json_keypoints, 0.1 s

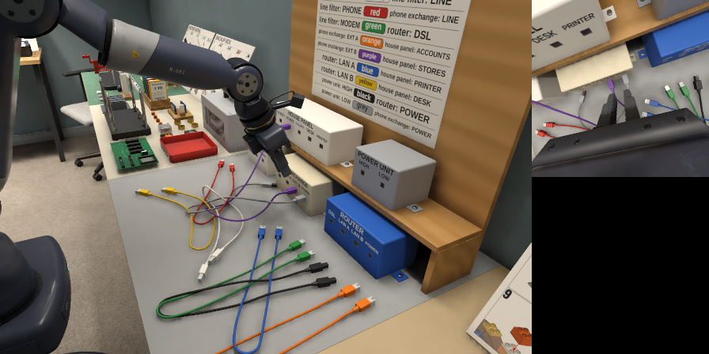R 644 -20 123, 42 -1 -91, -3 -100 0, 16. Base. Camera 299 -643 486, 39 79 -48, 90 -44 1
{"arm": {"points": [593.2, -19.1, 231.3, 644.6, -2.4, 122.7, 643.6, -38.0, 122.6]}, "base": [0.0, 0.0, 0.000]}

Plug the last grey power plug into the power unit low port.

{"arm": {"points": [587.1, 29.2, 258.1, 636.6, 36.9, 148.2, 632.6, 8.9, 148.0]}, "base": [0.2, 0.0, 0.000]}
